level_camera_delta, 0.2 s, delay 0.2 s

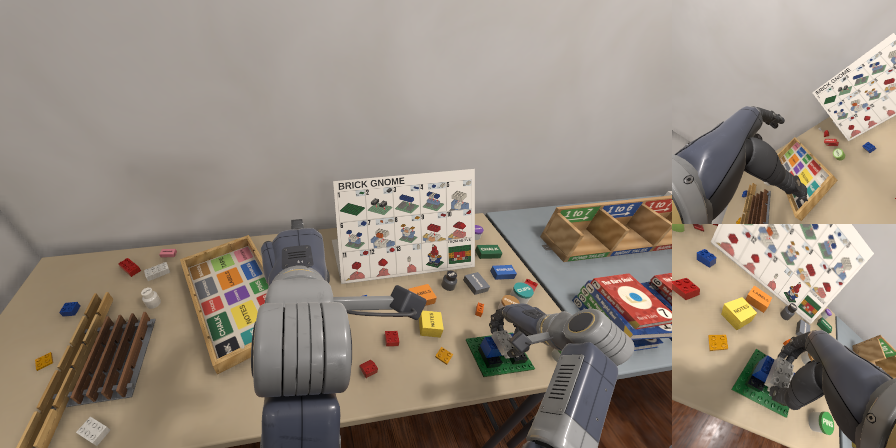R 383 678 390, -1 100 1, -15 -1 99, 41, tips 15 19 124, 24 74 125, 7 75 125, -10 43 56, -22 42 51. L -40 369 319, -6 90 43, 14 43 -89, 96, tips 15 12 123, 23 -106 124, 6 -106 125, -10 -40 67, -21 -39 63. Base. Camera 760, 0 65 76, 100 0 0

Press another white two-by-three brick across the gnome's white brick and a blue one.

R501500500500500500501t500499500i500501500m500501500r500500500l500500500 L502501502500500500479t500485502i501516501m500514500r500500500l500500497 B500500500
